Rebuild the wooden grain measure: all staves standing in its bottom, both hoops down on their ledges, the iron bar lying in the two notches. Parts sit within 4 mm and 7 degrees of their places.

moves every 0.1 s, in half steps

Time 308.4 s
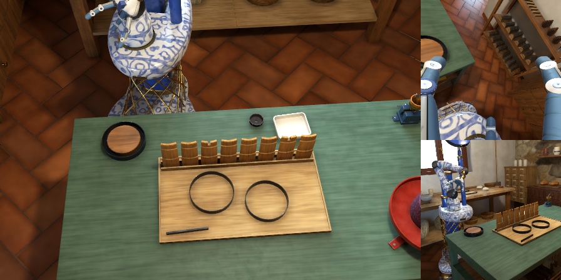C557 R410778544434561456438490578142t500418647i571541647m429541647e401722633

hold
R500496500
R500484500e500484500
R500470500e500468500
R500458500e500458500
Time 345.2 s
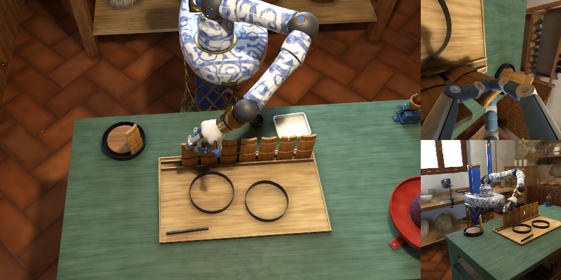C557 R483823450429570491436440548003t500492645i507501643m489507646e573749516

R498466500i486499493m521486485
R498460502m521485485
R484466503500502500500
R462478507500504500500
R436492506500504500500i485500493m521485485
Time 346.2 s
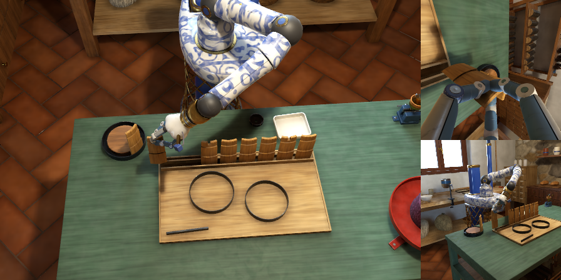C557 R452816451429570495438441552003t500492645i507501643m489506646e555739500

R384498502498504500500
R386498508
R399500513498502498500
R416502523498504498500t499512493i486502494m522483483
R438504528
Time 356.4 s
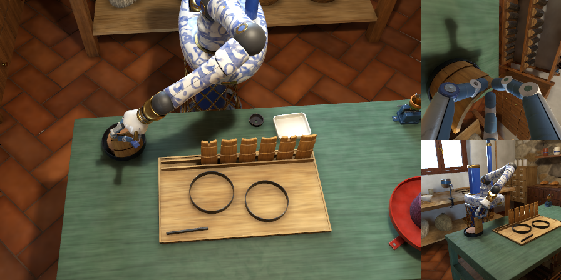C557 R421820460431573501437440548017t500483645i513505644m483509646e528735488

R536476497498502502500i508507503m496503501
R564482494i505505502
R589488490498502502500m500501500
R605492489
R617492488498502502500
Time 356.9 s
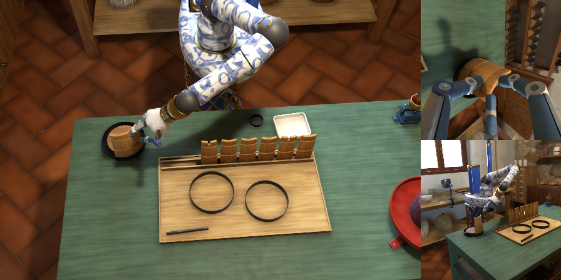C557 R442816458430572500438440550029t500478647i519511647m480511647e546736495

R619490488
R617488488498502500500
R617488488498504500500
R617488488498504502500
R617486486498502502500
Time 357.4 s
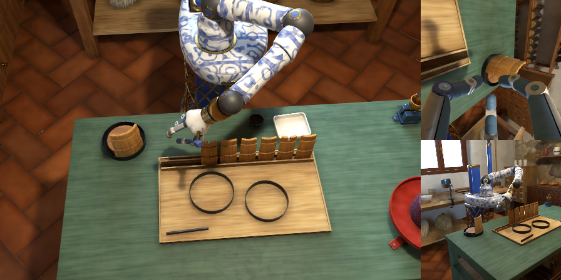C557 R474813455429570500440440553029t500478647i519511647m480512646e567742512

R617486486498502502500
R613490488498502500500
R601496489498502500500
R584502491498502500500
R560506493
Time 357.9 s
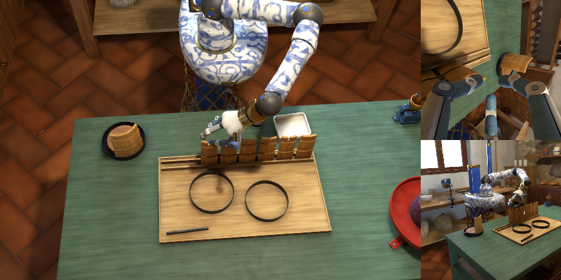C557 R501811452428570499442440555029t500478647i519511647m480512646e578747524

R538508495500502500500
R518506498
hold
R500500500
hold
hold
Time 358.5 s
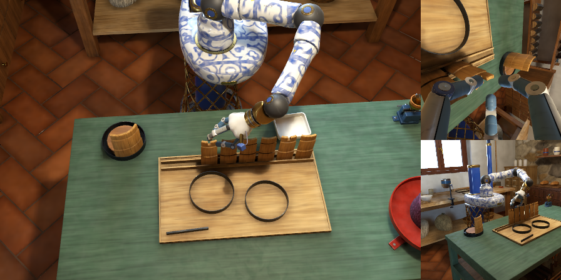C557 R504812452428569500442440556029t500478647i519511647m480512646e578749525

R494504501
R488512501
R482524500
R478534500
R478540500
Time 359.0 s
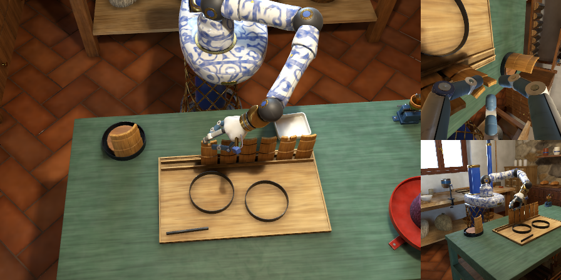C557 R500818452428569500442440556029t500478647i519511647m480512646e578751523

R480540500t500503500i498499500m502499500
R486530499t500505500i496498500m504498500
R492518499t500505500
R496508498t500505500i496498500m504498500
Rt500505500i496497500m504497500
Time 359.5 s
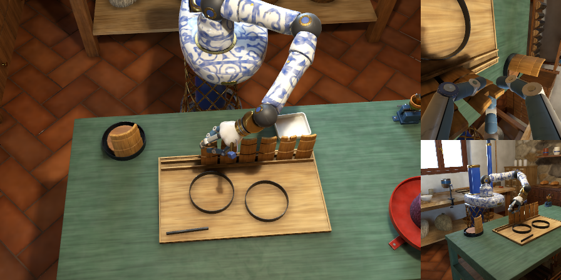C557 R498824452428569500442440556019t500484647i515509647m484509647e577754521

Rt500505500i496497500m504497500
Rt500505500i496497500m504497500
Rt500505500i495498500m501500500
Rt500505500i495498500
Rt500506500i495498500
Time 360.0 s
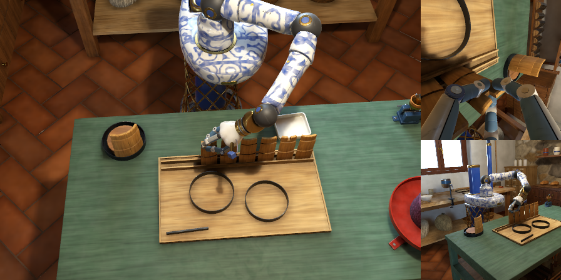C557 R498824452428570500442440556009t500491647i509505647m485509647e577754521

Rt500506500i495497500m500499499
Ri495497499
Rt500506496i492495495m510494495
Rt500512492i485491488m518489490
Rt500516488i479487483m524486485
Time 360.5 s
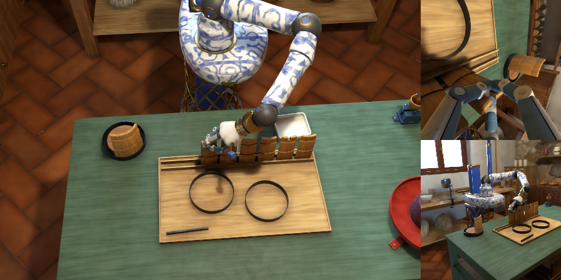C557 R498824452428570500442440556003t500494646i506504646m487508646e577754521

R500496500m522487486
R500482502t500516490m522487486
R500468502
R498464500498498500500t500514492i483490488m520490489e503486510
R494466499500494500500i483490487m521489488
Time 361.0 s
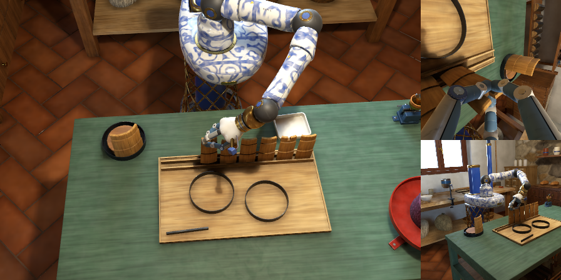C557 R497818452428570498441441555002t500494646i505503646m487507646e577751522

R481470494500482502500t500516490i480489485m522488486
R461476485500468500500
R430478478500456500500
R404478476500446500500
R392482487500442500500
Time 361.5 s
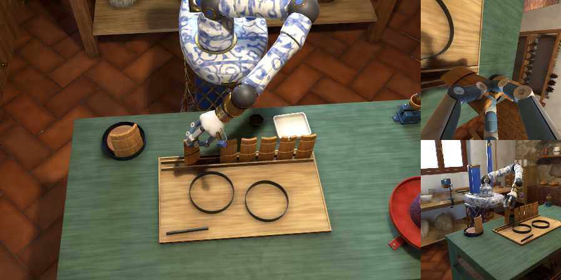C557 R481812446434570473425441530002t500494646i505503646m487507646e571736520

R394490503500440500500
R403498521502440500500
R415500534500440498500
R426500547498438498500e272394506
R435500556498436498500e303436521
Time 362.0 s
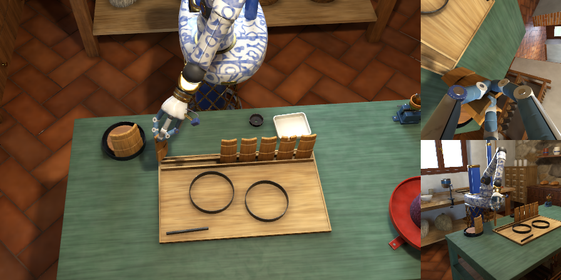C557 R458812453457570442421440486002t500494646i505503646m487507646e521699514

R445506565500436498500e336468524
R448512575502436496500e357488523
R453516580502436496500e375504515
R457518584502438496500e388518506
R460518576502444496500e405528498
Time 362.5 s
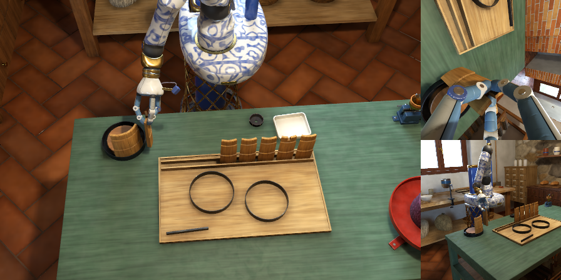C557 R446815472496570428440441446002t500494646i505503646m487507646e486696518

R463516561504452498500
R468514545504464498500
R472510529502476498500
R473510516500488500500
R473510510
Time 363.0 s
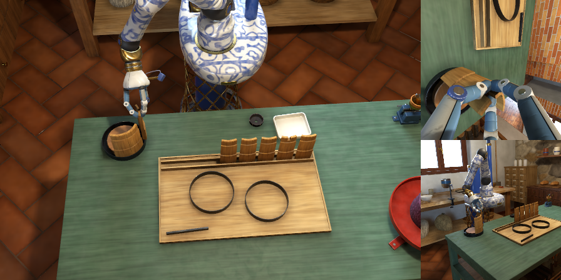C557 R439818481514570430455442432002t500494646i505503646m487507646e471703517

R482508506
hold
hold
hold
hold
R500500498502502500500
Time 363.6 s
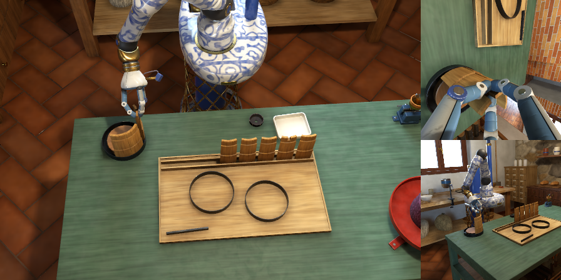C557 R437818481514570430455442432002t500494646i505503646m487507646e469705516

R500500498502506500500
R500500496500508500500
R499500494500510500500
R499500494500510500500
R502500496500510498500
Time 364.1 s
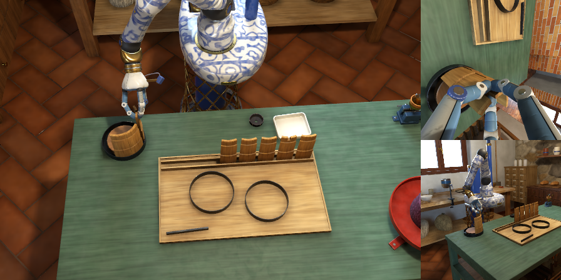C557 R437819480509571430449443436002t500494646i505503646m487507646e471704516

R501500494500510498500
R499500494500510500500
R499500494502510500500
R500500496502510500500
R501500494500510500500
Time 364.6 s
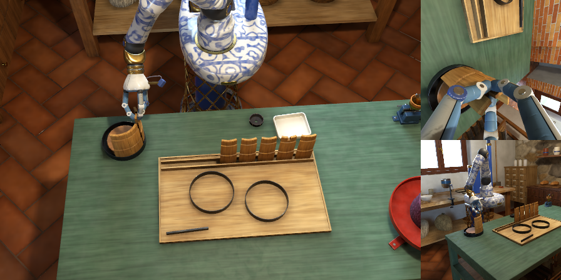C557 R437819478503571430443444441002t500494646i505503646m487507646e473703516

R501502494500510500500
R500504496500508500500
R500506498
R500508500500502500500
R500510500
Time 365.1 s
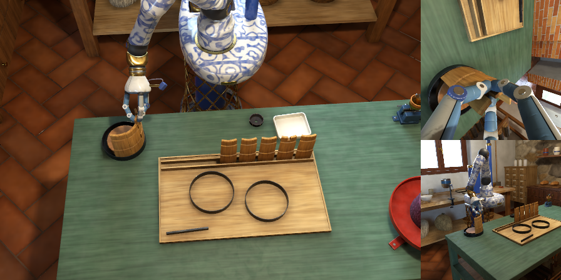C557 R437821478499571430440444443002t500494646i505503646m487507646e474703515

R500510500
R500510500
R500510500
R500512500
R500512500
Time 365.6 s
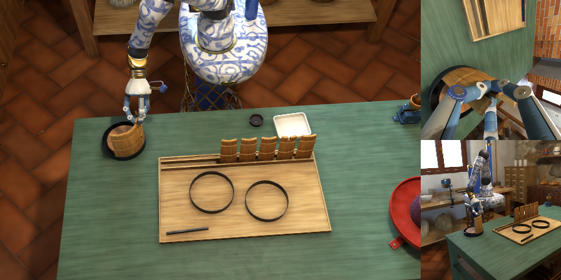C557 R437824477499571430440444443002t500494646i505503646m487507646e472706513

R500510500
R500510500
R500510500
R500508500
hold
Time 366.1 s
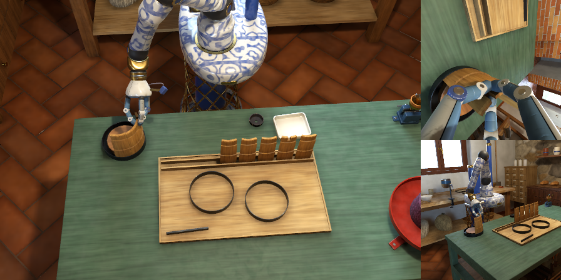C557 R437826478499571430440443444002t500494646i505503646m487508646e471708511

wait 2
Rt500509495i489493492m513492493
Rt500501500i499499500m501499500
R498502498t500499500i501500500m499500500
R498498498t500498500i501501500m499500500
R500484500t500498499i501501499m499500499
R500468500t500498499i502501499m499501499
R504464496t500491500i509505500m494504499
